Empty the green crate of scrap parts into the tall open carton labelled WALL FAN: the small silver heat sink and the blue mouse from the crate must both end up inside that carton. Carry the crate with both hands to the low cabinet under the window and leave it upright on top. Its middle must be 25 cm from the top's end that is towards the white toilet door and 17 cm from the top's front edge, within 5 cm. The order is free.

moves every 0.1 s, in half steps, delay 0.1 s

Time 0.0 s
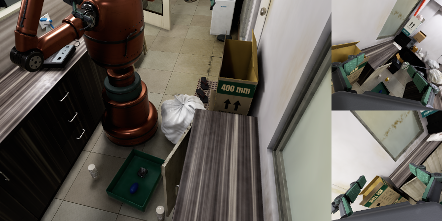C545 R436584485585527455447543427138e342632473 L544608558511538408408469477138e542637687

hold
R500502500 L500502500
R500508500e507510496 L500508500e501506501
R501518499e513520494 L500518500e503514503
R501528499e518530490 L501528499e505522503
R501536499e519538488 L501538499e507532502
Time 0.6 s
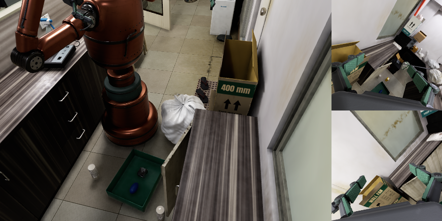C545 R436586485585527455447543427138e343634473 L544610558511538408408469476138e542638687

R503544500e522546488 L501546499e510540502
R503552500e523554487 L501554501e510548502
R503562500e523562487 L501562501e510554505
R501568499501500501500e525570489 L501570499e510560505
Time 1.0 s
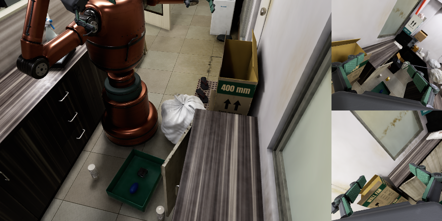C545 R436593485585527454447543427138e346642471 L545618558511538408408469476138e544645688

R500564500e522564488 L500564500e511556503
R500558500e522558488 L500558500501500501500e511554501
R500550500e519550488 L501548501e511546501
R500546500e518546490 L500546500e513544499
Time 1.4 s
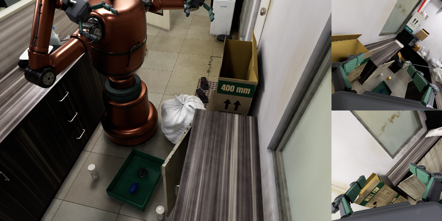C545 R437605484585528455447543427138e351654469 L545629558511538408408469476138e546655689

R500546500e519548488 L500548500e511546501
R501544499e518544490 L500546500e513544499
R501548499e519546488 L501548499e511546501
R500544500e518542490 L500542500e513542499
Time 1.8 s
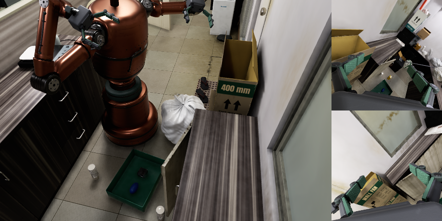C545 R437614484585528455447543427138e354663467 L545638558511539408408469476138e548663688

R500544500e519542488 L500544500e513544499
R500544500e519542488 L500544500e513544499
R501546501e519542488 L500548500e513544502
R501546501e519542488 L500546500e514544501
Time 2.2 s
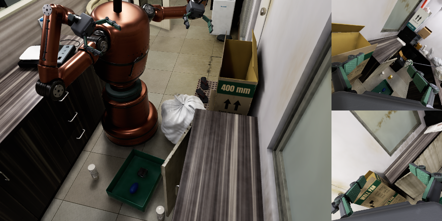C545 R437622484585528455447543427138e357670465 L545646558511539408408469476138e550671688

R500546500e519542488 L500546500e516546499
R500548500e521544487 L500548500e516548499
R500548500e522544486 L500550500e516548499
R500552500e522546486 L500550500e516548499
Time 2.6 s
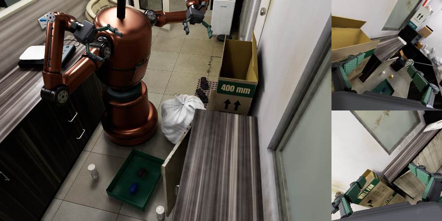C545 R437630484585528455447543427138e361678463 L545655558511539408408469476138e552679688

R500550500e522546486 L500550500e516548499
R500552500e523546487 L500550500e516548499
R500546500e522540486 L499548501e516546499
R500548500e523540484 L499548501e516548499
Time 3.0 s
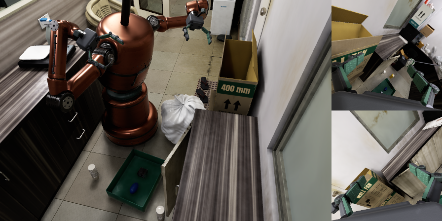C545 R437639484585528455447543427138e365687460 L545664558511539408408469476138e555688688

R499548501e523538484 L499548501e517546498
R499552501e525542486 L497550500e517548498
R499550501e522540486 L499548501e516546499
R499546501e522538486 L497544500e516544499
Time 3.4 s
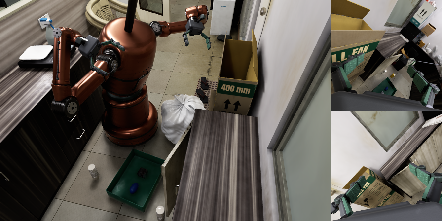C545 R437648484585528455447543427138e369694457 L545673558511539408408468476138e558696688

R499544501e519534488 L499544501e516540499
R499544501e513536491 L499542501e516540499
R499542501e506536495 L499542501e516540499
R497536503500500500500e503532495 L497534500e516534497
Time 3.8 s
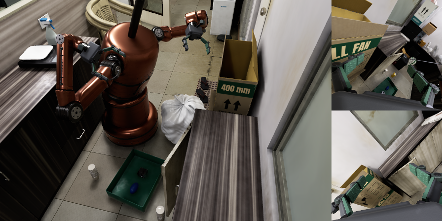C545 R437657484585528455447543427138e373701455 L545681558511539408408469476138e561703688

R494526503e503524495 L496524501499500499500e516526497
R496518501499500499500 L497516503e510516499
R497508503 L497506503e505508503
hold
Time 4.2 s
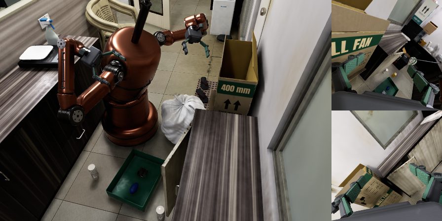C545 R436662485585527455447543427138e373706454 L545686558511538408408469476138e563708687

hold
hold
hold
hold
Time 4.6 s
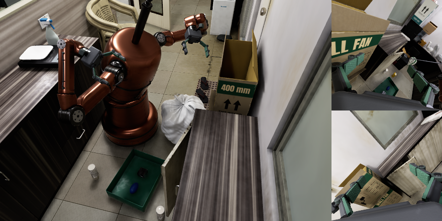C545 R436662485585527454447543427138e374706454 L544686558511538408408469476138e563708687

R520502501504496507460e488496505 L501514489497502500460
R544506501508492515460e486490505 L500528476494504500460
R576512501514486522460 L499548457490508498460
R595520501517482525460 L499560448487510498460
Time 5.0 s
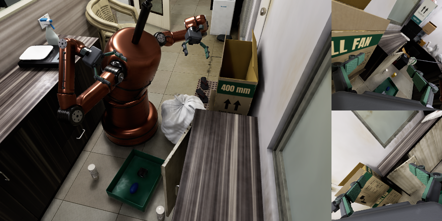C545 R439663485585531457447542426134e372705455 L544688557510537407408469478133e564710686

R608526500520478528460 L495568440486510499460
R612532499520476528460 L492572440484510501460
R616538498521476527460 L490574441483510499460
R618544496523474525462 L493574444483510499463
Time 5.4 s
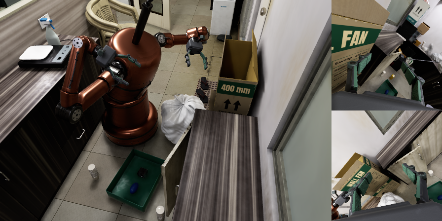C545 R457667485582550472449542425099e372699455 L544699546505529404406468486098e565724681

R616550495523474522500 L493576447484510501500
R612558490523474520500 L491576449483510502500
R607568487523476517500 L491578449483508502500
R603574486525476515500 L490578450483508502500e464580481
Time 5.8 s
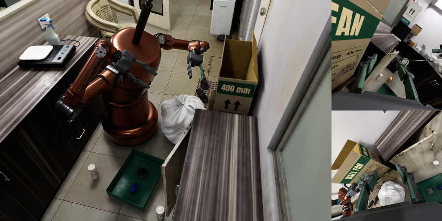C545 R478675484576565492454545424063e375692455 L543713536498519402406467495062e561741676

R594582485525478513500 L490578450484506503500e464570481
R587588483526480508500 L488580451484506506500
R577596481525482504500 L488580454485506508500
R570604480525484501500 L487582455487504509500
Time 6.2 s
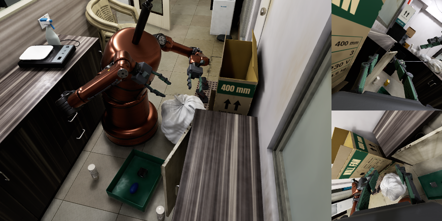C545 R495689481569572513459552425061e377686455 L541727527494509401406465503062e554755673

R559610479524486500500 L488582457488502514500
R548614478523490496500e501496501 L487580458489500518500
R537618478522494494500e494506500 L489580458492500524500
R525622480520498493500e493508501 L489576461493498525500
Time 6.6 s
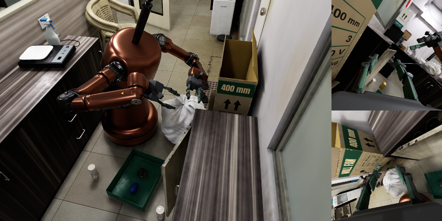C545 R507709477566569530465563430061e379685454 L539742519491500400410458508062e548765669

R514624479519500491500e489520499 L490572466494496529500
R505624482516504491500 L490564471494494529500
R497624481513508491500 L493556474497494532500
R492624483510512491500 L493552477500492530500
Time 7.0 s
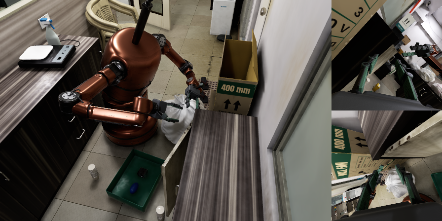C545 R510731474568563538468572438061e378687454 L537755513493495400418443509062e533780662

R488626484507516493500 L494548478503492530500
R486626488506518495500 L491550478504492531500
R488624489504518499500 L488552478507494532500
R489620491503518500500 L483554478510496529500
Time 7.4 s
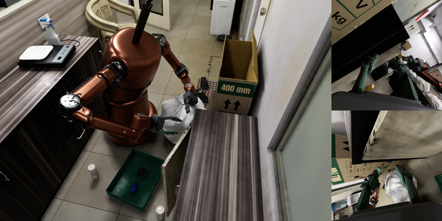C545 R509753471574557536467577445061e375693454 L536764508498495400430429505062e525786659

R492604494500516503500 L484550482510498523500
R492584497498512504500 L485546486510498518500
R496550498497508503500 L489530494507500510500e543472497
R497522500499504501500 Le524482500
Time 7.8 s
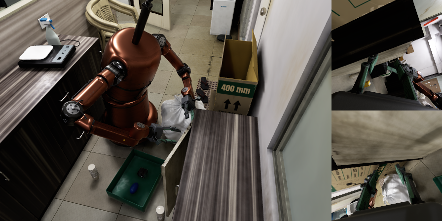C545 R507773469577557529461577450061e375703454 L532773505501500400442418500062e532782657

L499506501
hold
hold
hold
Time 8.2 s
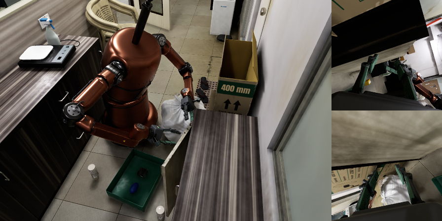C545 R507776469577558528460577450061e375704454 L532775504501502400444417498062e535780657

R500498500
hold
R500496500
hold
R500498500
hold
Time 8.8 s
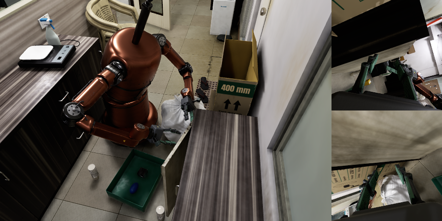C545 R507776469577558528460577450061e375704454 L532775504501502400444417498062e535780657

hold
hold
R497522497499502501500 L490514498504502502500
R493548493497504505500 L479530495510504502500
R492586488494508508500 L468554491517506504500
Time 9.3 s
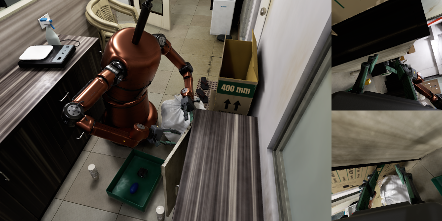C545 R507778469577558527459576450061e375704454 L531776504500503400444417498062e536779657

R491608487491510511500 L462570491524508503500
R488626487491510514500 L457582491528506501500
R487630482489510515500 L457584491531506502500
R484630482489508518500 L454584493533504500500
